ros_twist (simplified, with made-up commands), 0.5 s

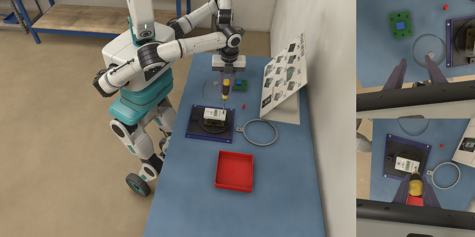R 464 57 236, 0 0 -100, 87 50 0, 29. L 320 271 178, 0 0 -100, 41 -91 0, 50. Base. Camera 852 -764 1057, -42 52 -75, 81 59 -5

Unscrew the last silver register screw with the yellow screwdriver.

right_twist: {linear: {x: 0.001, y: -0.001, z: -0.006}, angular: {x: -0.01, y: 0.00, z: 1.90}}
right_gripper: {position: 0.000}
left_twist: {linear: {x: 0.000, y: 0.000, z: 0.000}, angular: {x: 0.00, y: 0.00, z: 0.00}}
left_gripper: {position: 0.050}
cmd_vel: {linear: {x: 0.000, y: 0.000}, angular: {z: 0.000}}
